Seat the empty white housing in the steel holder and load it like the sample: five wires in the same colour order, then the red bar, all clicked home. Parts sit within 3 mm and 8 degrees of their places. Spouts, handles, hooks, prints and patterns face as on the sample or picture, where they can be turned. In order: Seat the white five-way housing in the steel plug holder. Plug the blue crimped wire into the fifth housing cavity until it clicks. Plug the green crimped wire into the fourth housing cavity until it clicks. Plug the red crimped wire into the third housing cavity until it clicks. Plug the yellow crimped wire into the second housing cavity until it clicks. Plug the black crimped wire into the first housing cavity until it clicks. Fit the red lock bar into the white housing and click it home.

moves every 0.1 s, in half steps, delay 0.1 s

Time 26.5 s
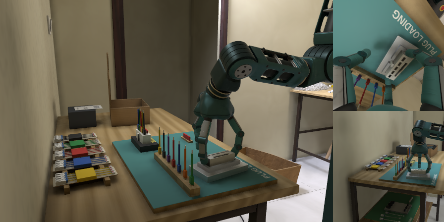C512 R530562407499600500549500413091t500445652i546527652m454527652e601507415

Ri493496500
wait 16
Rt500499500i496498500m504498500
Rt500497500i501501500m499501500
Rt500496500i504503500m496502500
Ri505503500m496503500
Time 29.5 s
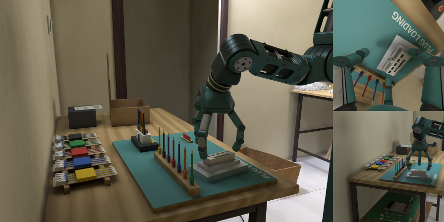C512 R530557407499600500549500413101t500441653i551529652m449529653e601507415

hold
hold
R500494500
R500480500e498482500
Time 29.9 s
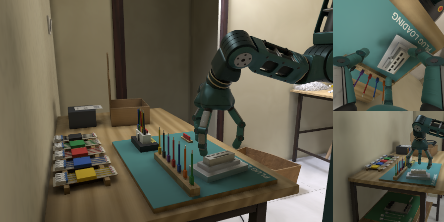C512 R530556407499600500549500413101t500441653i551529652m449529653e600507415

R500468500e500466500
R500466500e500462500
R500478500e500474500
hold
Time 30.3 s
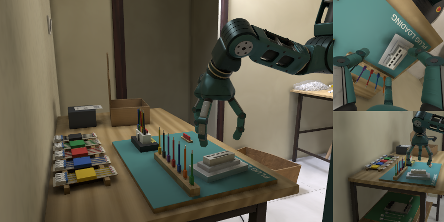C512 R530549407499600500549500413101t500441653i551529652m449529653e600500415

hold
R500500500
hold
hold
R500480500t500505500i496498500m504498500
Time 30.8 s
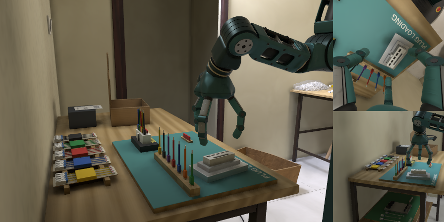C512 R530549407499600500549500413101t500441653i551529652m449529653e600500415

R500458500t500510500i491495500m509495500
R498436500t500511500i490494500m510494500
R498424498498504502500t500510500i490494500m510494500
R494426497493512507500t500511500i490494500m510494500
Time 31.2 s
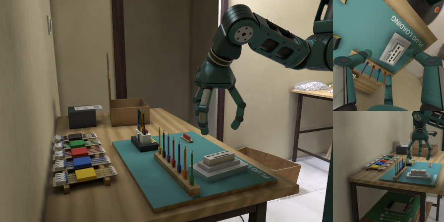C512 R529539407498600499549500413082t500451653i543525652m457525653e598500414

R489438493489518509500t500512500i490494500m510494500
R487464489485524512500t500512500i490494500m511494500
R485488487483528514500t500512500i490494500m511494500
R483502488481530514500t500512500i489494500m511494500
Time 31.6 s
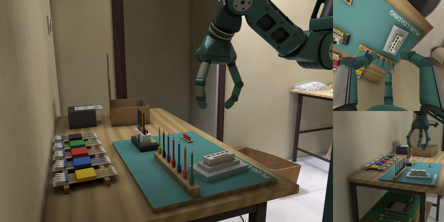C512 R527528405490599491536495407055t500465653i531518653m469518653e595499414

R483506488479530514500t500512500i489494500m511494500
R483510488479530514500t500505500i490494500m510494500
R483510488479530512500t500505500i495497500m505497500
R485510487479530510500t500501499i499499499m502499499
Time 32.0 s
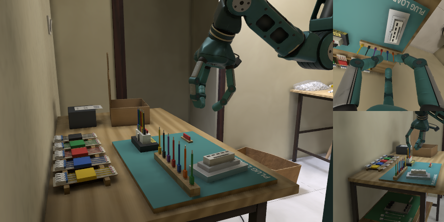C512 R523530402476595480515484402028t500477653i520511653m481511653e596499415

R485510487479530510500t500506498i495497497m505497497
R483510488479530508500t500502500i498499500m501499500
R483508488479530508500t500502499i497498499m503498499
R483508488479532506500t500503499i495497498m505497498
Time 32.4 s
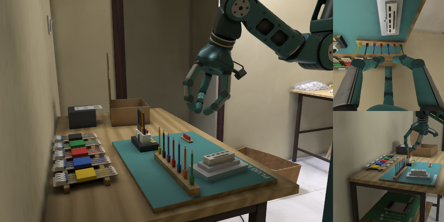C512 R519532399465589473495469405021t500481652i516509651m484509652e597500416

R485510487478532504500t500500501i500500501m499500501
R483508488478530504500t500501500i499499500m501499500
R483508488478530502500t500503499i497498499m504498499
R483508488478532500500t500499501i502501501m498501501
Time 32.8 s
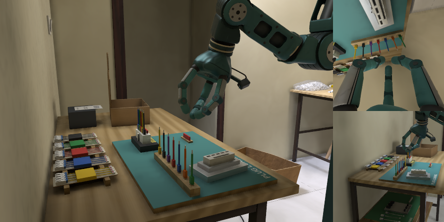C512 R515533396455583468475454415018t500482652i515508651m486508652e596499416

R483510488478532500500t500498501
R485510489480530500500
R485508489480530498500
R485508487479532494500
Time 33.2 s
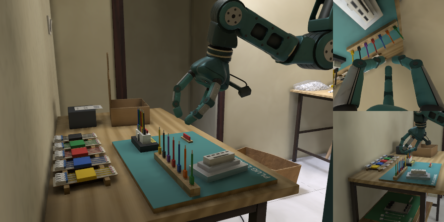C512 R511535394447578467457442431021t500481652i516509652m484509652e595499416

R485510487479532494500
R485508489481530494500
R485508491483530492500
R487508491483530490500
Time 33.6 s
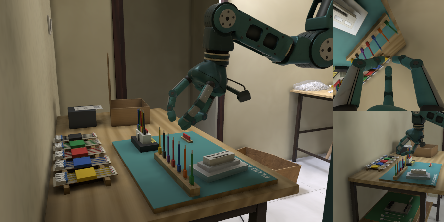C512 R508537391443576469440436452021t500481652i516509652m484509652e592498416

R487508491483532490500
R487508491485532487500
R487508491484530485500
R487508493484530485500
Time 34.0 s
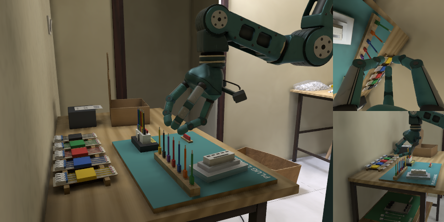C512 R505539390443577473426437476021t500481652i516510652m484509652e587496415

R489508495486530485500
R489508495488530483500
R491508495488532483500
R491506495488532481500
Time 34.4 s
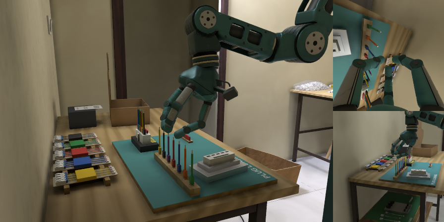C512 R503541388447582478416445500021t500481652i516510652m484509652e582494414

R494506497490530481500
R494506497492530481500
R494506499492530479500
R496506498492532479500
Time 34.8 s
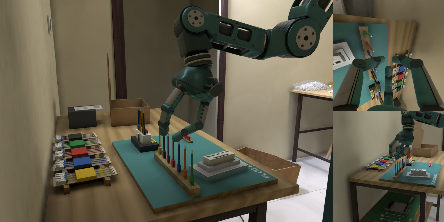C512 R502543388454587484412458523021t500481652i516510652m484509652e576490414

R498504500494532479500
R500504500496530478500
R502502502496530476500
R504500504498530476500
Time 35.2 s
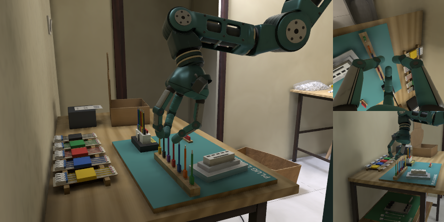C512 R502544388466593490415474545021t500481652i516510652m484509652e570487414

R507498505500530476500
R511498505499528474500
R513494507501528474500
R517494506503528474500
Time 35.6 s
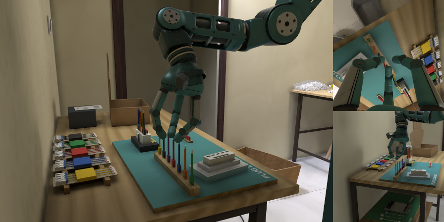C512 R504544389483598495423490563021t500481652i516510652m484509652e565483414

R517496506504526476500
R513502505504520481500
R509508505503514488500
R504506502501506494500
